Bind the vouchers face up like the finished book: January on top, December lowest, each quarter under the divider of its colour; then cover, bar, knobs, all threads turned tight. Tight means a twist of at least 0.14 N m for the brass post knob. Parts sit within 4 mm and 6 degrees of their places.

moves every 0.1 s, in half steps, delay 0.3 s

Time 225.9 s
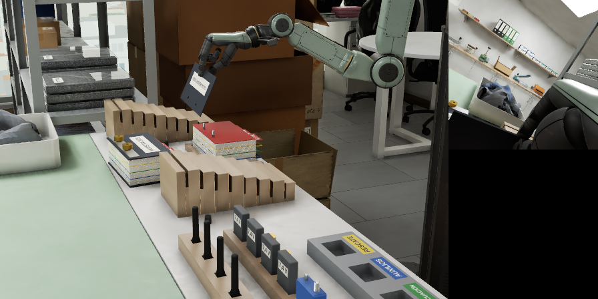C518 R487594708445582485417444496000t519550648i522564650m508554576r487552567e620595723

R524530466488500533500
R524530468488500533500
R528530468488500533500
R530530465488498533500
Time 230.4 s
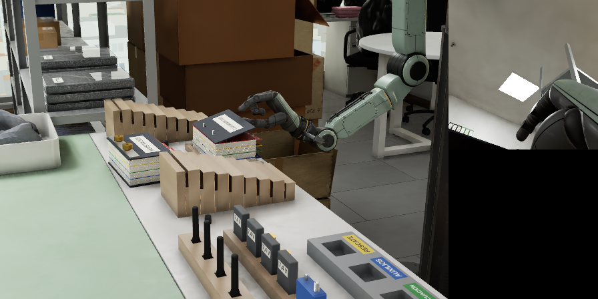C518 R516617684407511466482404520006t519537649i522572650m508552586r487549580e639594727

R464454488
R469462489500500498500
R477472492
R487484496
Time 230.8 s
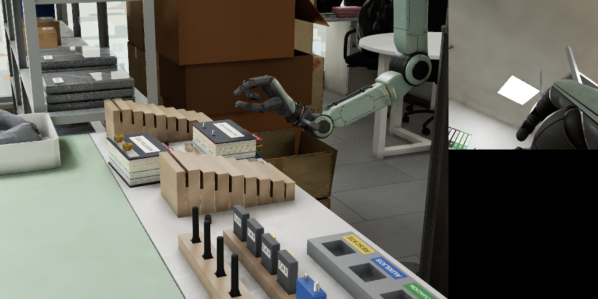C518 R511605682406509466483404520003t520540649i522572650m508552589r487549580e641594728

R496494499
hold
hold
hold
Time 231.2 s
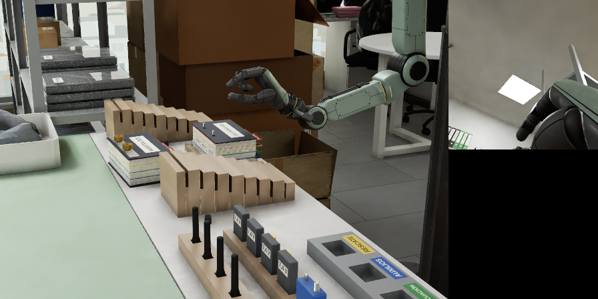C518 R507600681407510466482404520003t520540649i522572650m508553589r487549580e639594727

Rt500495501i500508502m499500505
Rt499479503i500524504m498506527
Rt500460501i503535502m498532551
Rt501458499i506538499m501560553
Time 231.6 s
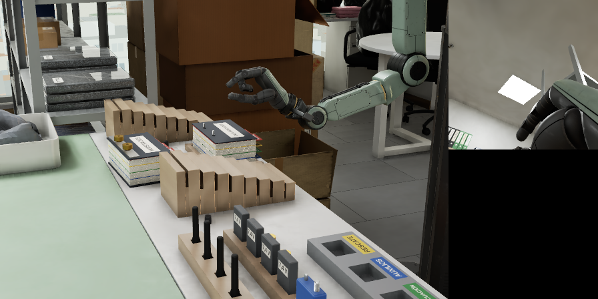C518 R507600681407510466482404520003t520540649i522572650m508553589r487549580e639594727

Rt501466496i505529496m503560532
Ri503518496m501537511
Ri504509498m501521500
hold
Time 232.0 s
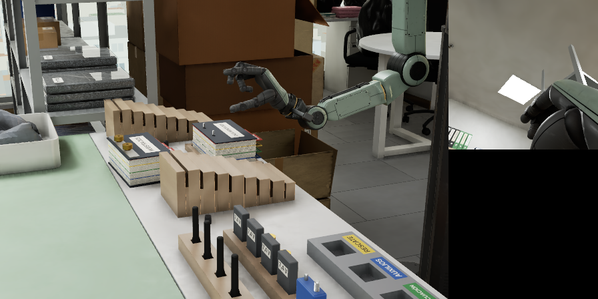C518 R507600681407510466482404520085t520499651i526612652m507594647r487549580e639594727

Rm500507499
hold
hold
R487504494508498489500t500505501i500497501
